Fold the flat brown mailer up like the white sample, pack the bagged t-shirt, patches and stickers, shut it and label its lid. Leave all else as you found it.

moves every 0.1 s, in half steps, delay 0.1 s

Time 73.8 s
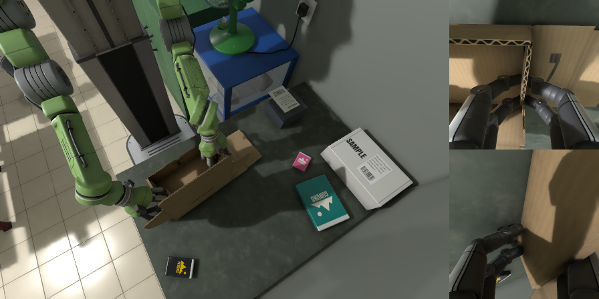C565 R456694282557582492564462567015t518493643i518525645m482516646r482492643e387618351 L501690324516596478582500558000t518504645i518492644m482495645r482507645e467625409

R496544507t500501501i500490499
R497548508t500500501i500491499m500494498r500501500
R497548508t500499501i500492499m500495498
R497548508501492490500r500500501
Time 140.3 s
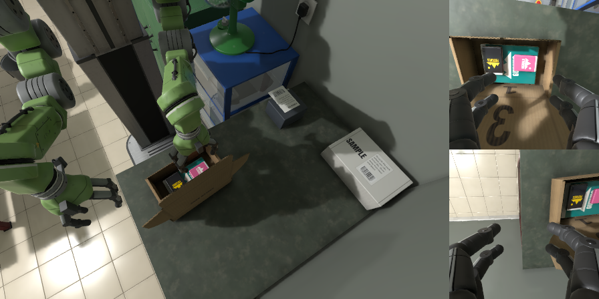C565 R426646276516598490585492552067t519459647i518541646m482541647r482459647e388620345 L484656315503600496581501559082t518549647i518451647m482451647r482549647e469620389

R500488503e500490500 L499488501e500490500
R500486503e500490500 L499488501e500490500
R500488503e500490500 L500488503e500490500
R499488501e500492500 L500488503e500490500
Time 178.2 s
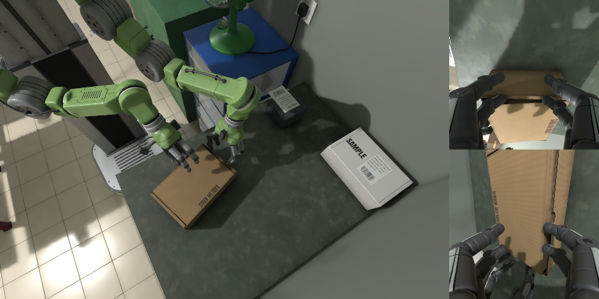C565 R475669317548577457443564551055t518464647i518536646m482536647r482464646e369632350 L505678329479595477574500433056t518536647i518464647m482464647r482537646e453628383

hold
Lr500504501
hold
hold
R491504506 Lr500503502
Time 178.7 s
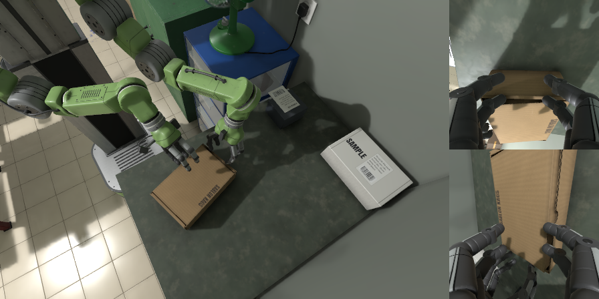C565 R475668317548577457443564551055t518464647i518536646m482536647r482464646e370632350 L505678329479595477574500433056t518536647i518464647m482464646r482537646e453628383

R487510510500498500500
R490516507 Lm500503501
R497520500 Lr500503501
R501516496
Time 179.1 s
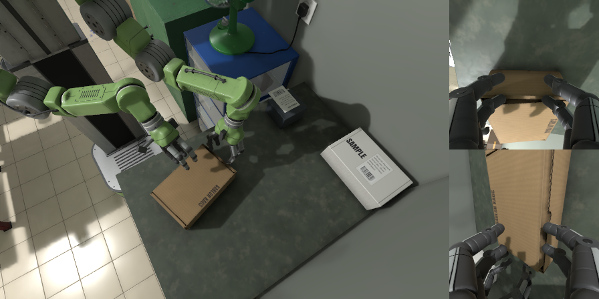C565 R474670318548576458443564551055t518464647i518536646m482536647r482464646e368633351 L505678329480595477575500433056t518536647i518464647m482464647r482537647e453629384

R507506493
R510500490 Lr500502501
R510498490
Lm500503501
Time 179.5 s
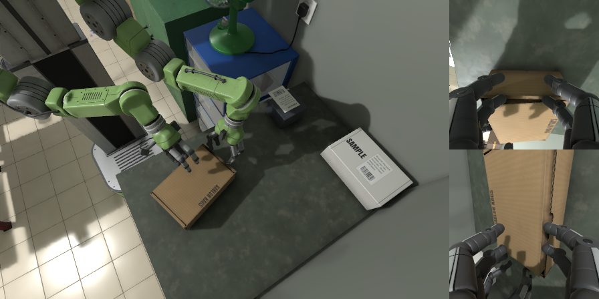C565 R475672317548577458443564551056t518464647i518536646m482536647r482464646e369633350 L505678329480595477574500433056t518536647i518464647m482464647r482537647e453629384

Lr500501501
hold
Rm500498500
Ri500498501
R504502496i500497501m500497500 Lr500499500
R507500493
R506496492
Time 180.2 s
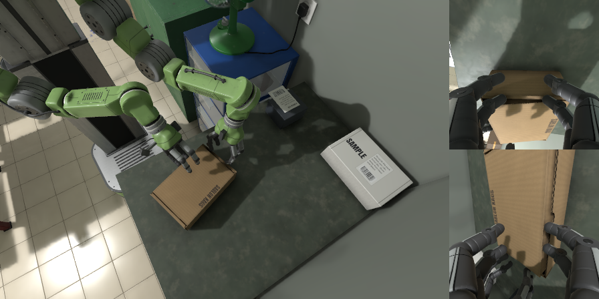C565 R476671316548577458443564551057t518464647i518537647m482537647r482464646e370633350 L505678329480595477574499433056t518536647i518464647m482465647r482538647e453629384

R504492493i500496500m500496500 Lr500498500
R506490494499502499500
R504490496 Lr500497500
Ri500495499m500495500
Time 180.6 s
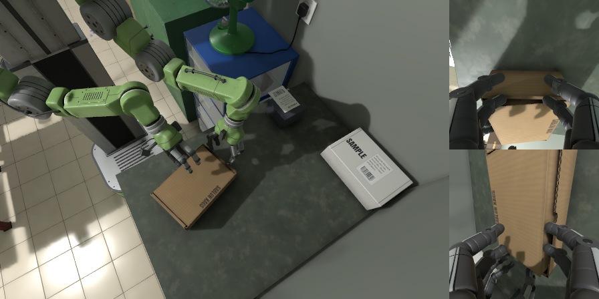C565 R476670316548577457443564551058t518464647i518538647m482538647r482464646e370632350 L505678329480595477575500433056t518536647i518464647m482465646r482538647e453629384

R501496496i500494499
Rm500494499 Lm500502501r500496501
hold
R501500499
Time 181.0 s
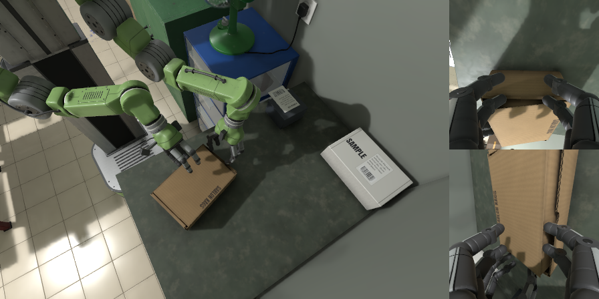C565 R476669316548577457443564551056t518464647i518536647m482537647r482464646e371632350 L505678329480595477574500433056t518536647i518464647m482464646r482538646e453629384

R490498507i500495500m500495500 Lr500495500
R476496513500498500500 L494516503
R456492493503496500500i500498500m500498500 L497500506500500497500
R439488467506496497500i500502500m500503500 L500486508499500493500
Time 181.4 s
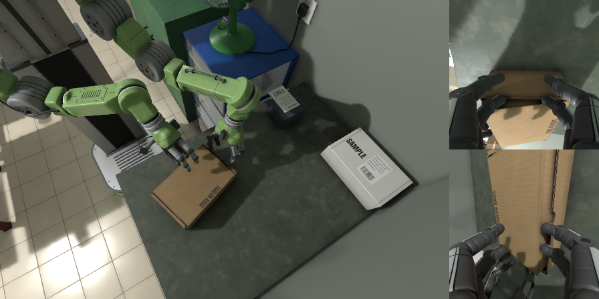C565 R474669317548577457443564551052t518464647i518532646m482532646r482464646e368633351 L505678329480595477575500433056t518536647i518464647m482464647r482537647e453629384

R432492443510494496500i500504500 L506480514489500483500r500498500
R432498432514490494500 L508484520480500474500m500499500r500502500
R434502428514490494500e453518476 L507500521477500474500m500498499e474522525
R435504429514490494500 L507514518477500474500
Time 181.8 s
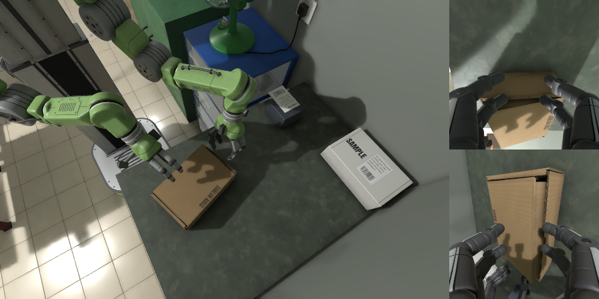C565 R461668306552578466441562552054t518464647i518535646m482534646r482464646e356637347 L507676332490595470574487434056t518536647i518464647m482466647r482533647e448633388

R439506428516490496500e480504489 L504532510480498477500e453544532
R441508426516490496500e476504476 L499546501484498482500r500501500e476528515
R446514426513490496500 L494552497487500484500
R461520429510490496500 L493546499487500484500
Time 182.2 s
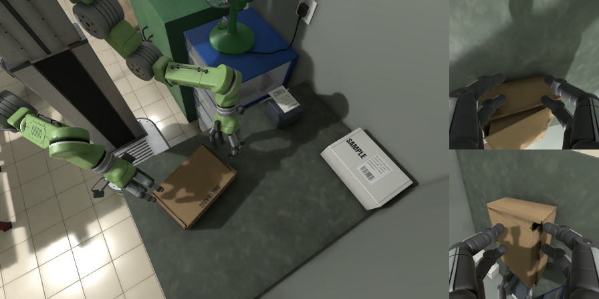C565 R448669291557579479440558555055t518464647i518535646m482535646r482464646e348639342 L509682333504590457571467437056t518536647i518464647m482464646r482535647e439640395

R486534443507494499500 L493530501
R513546459 Le491512506
R528550469 L499500501499500499500
R533552470500502500500
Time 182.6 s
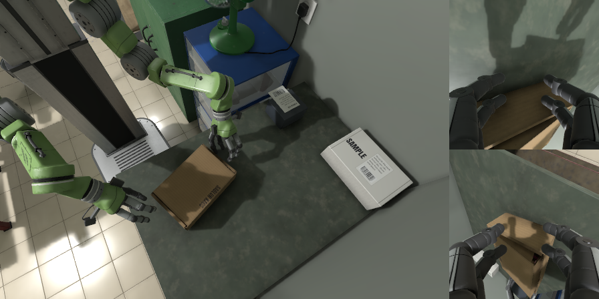C565 R445676279559579487438556555055t518464647i518535646m482535646r482464646e349639336 L508689333510587452568459439056t518536647i518464647m482464646r482535647e434643398

R534550472
R531546475
R517528486
R504510496
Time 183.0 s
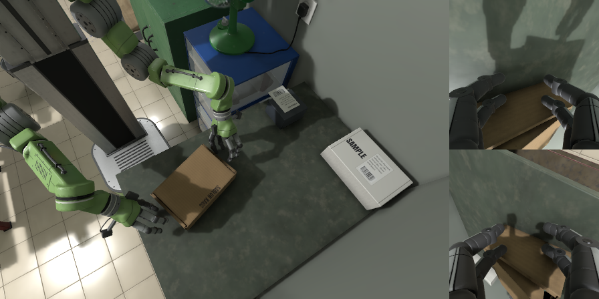C565 R452687272559579487438556555055t518464647i518535646m482535646r482464646e356637331 L508689333510587451568458440056t518536647i518464647m482464646r482535647e433643398

hold
hold
hold
hold
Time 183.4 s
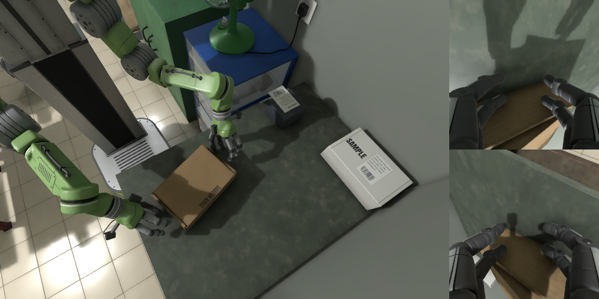C565 R453689271559579486438556555055t518464647i518535646m482535646r482464646e357637330 L508689333510587451568458440056t518536647i518464647m482464646r482535647e433643398

R499498501
R497498503
hold
hold
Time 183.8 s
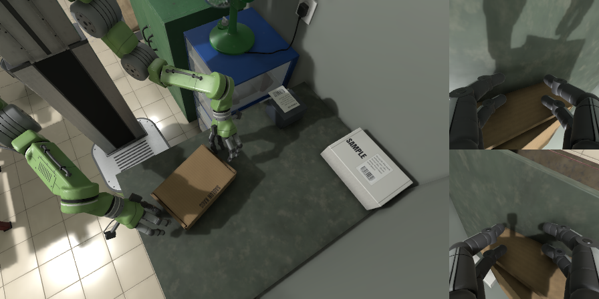C565 R453689272559579486438556555055t518464647i518535646m482535646r482464646e357637330 L508689333510587451568458440056t518536647i518464647m482464646r482535647e433643398

hold
R501498504 L494498497
R504498507 L490500493
R506498509 L490498490
R506500509 L490498490
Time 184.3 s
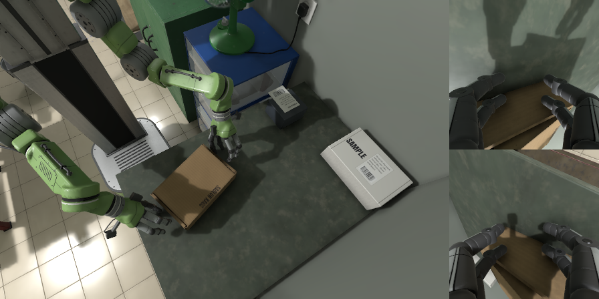C565 R454688272559579486438556555055t518464647i518535646m482535646r482464646e357637330 L508689332510587451568458440056t518536647i518464647m482464646r482535647e433643398

R506500509500498500500 L490498490
R506498509 L490498493
L493498496500498500500
R500498503
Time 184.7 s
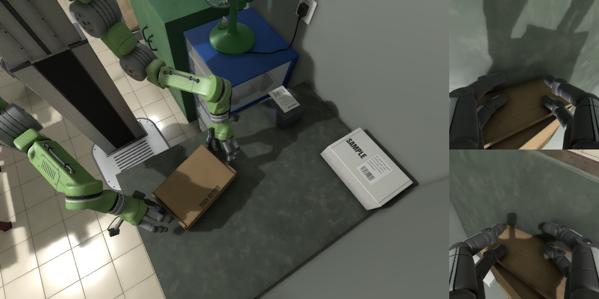C565 R456689274559579486438556555055t518464647i518535646m482535646r482464646e358637331 L506689330510587451568458440056t518536647i518464647m482464646r482535647e432643398

Rm500501500 L496498499
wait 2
R501498504m500502501 L494498497
Lr500501500
R501498507 L493498496m500501501
R503496508503500500500 L492496494500500503500
R497482514510500507500 L486482500507500510500
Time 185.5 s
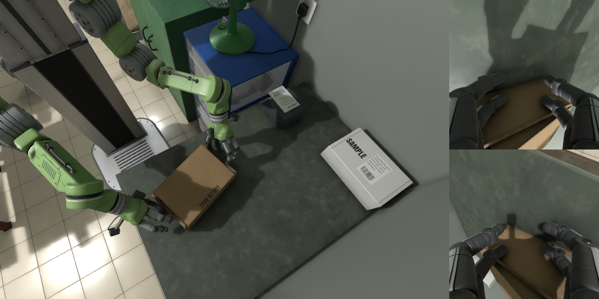C565 R456689274559580486438556555055t518464647i518535646m482535646r482464646e358637331 L506689330511587452568458440056t518536647i518464647m482464646r482535647e432643398

R490466518516500516500r500500501 L479468504514500520500
R489462520520500520500m500502500 L477464506518500524500m500501500
R490468521523500523500 L479470507518500524500
R489472520523500523500m500502500 L479474507518498524500e535478476
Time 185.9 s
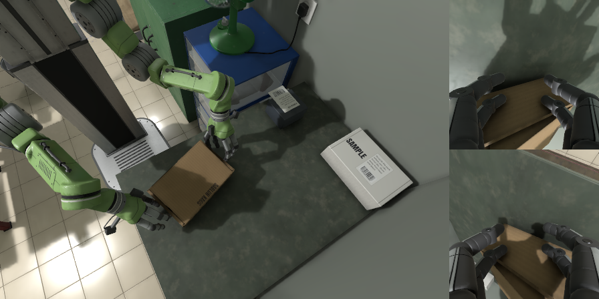C565 R453684276550586494433544560055t518464647i518535646m482535647r482465647e361634328 L503684332501592461571472436056t518536647i518464647m482464647r482535647e436640395

R490474518523498523500 L479476504520498526500e538476473
R491476517523498523500r500499500 L479478504520500526500r500501500e541474470
R493478518523500523500r500499500e526472480 L482480504520500526500e538466473
R493480518523500523500e538460470 L482482504518498524500r500501500e523480483
